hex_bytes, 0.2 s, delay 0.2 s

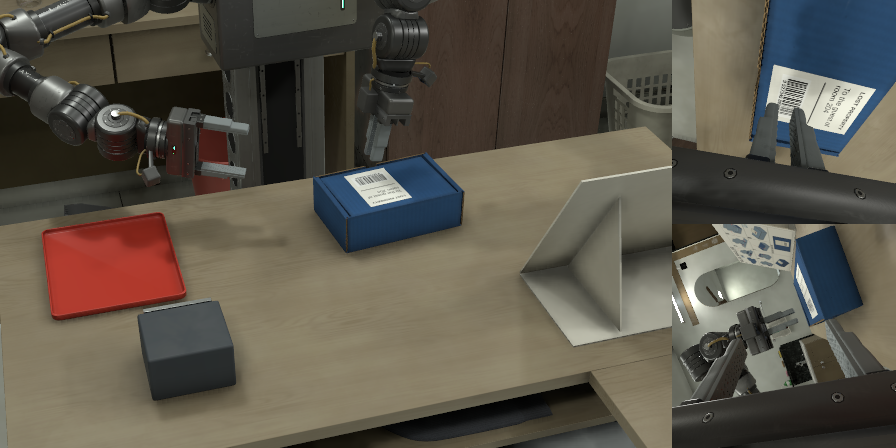R -165 903 1591, 99 13 -9, -12 99 10, 80. L 62 927 1634, -19 98 -8, 38 0 -92, 13. Base. Camera 1045, 0 55 83, 100 0 0

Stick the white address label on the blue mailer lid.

80080080080080080045C9AE7FC6F87F27FC80174E800800800
